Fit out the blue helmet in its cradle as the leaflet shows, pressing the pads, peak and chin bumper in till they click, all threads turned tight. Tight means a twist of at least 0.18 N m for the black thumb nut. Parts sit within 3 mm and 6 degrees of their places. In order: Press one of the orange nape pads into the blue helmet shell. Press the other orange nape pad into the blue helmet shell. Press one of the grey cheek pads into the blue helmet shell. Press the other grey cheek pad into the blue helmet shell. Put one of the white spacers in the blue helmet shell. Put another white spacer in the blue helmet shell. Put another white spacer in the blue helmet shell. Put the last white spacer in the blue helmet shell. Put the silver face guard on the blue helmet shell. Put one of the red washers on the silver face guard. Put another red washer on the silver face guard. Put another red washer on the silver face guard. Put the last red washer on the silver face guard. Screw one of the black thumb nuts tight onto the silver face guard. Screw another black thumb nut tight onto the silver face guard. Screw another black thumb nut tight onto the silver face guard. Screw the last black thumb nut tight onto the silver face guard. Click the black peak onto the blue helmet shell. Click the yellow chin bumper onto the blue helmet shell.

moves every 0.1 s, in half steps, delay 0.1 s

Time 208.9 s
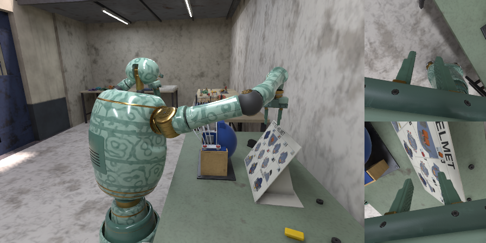C515 R608569482499600500595501469044e562532429 L456555620520597515559500420034e386541611

B460468546
B461469545
B464472541
B471477533
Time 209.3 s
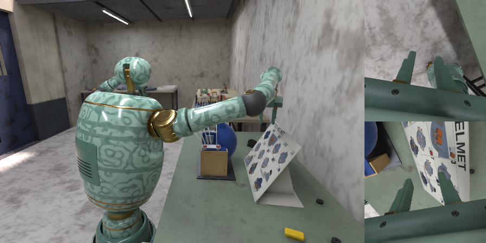C515 R602568484499600500598501481044e564532426 L434555601518597518569501428034e366541584

B479484523
B489492512
hold
hold
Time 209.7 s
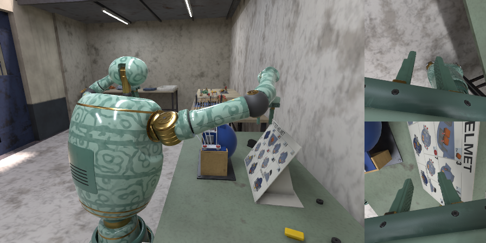C515 R600568484499600500599501487044e565532424 L425555591517597519573501432034e356541567

hold
hold
hold
hold
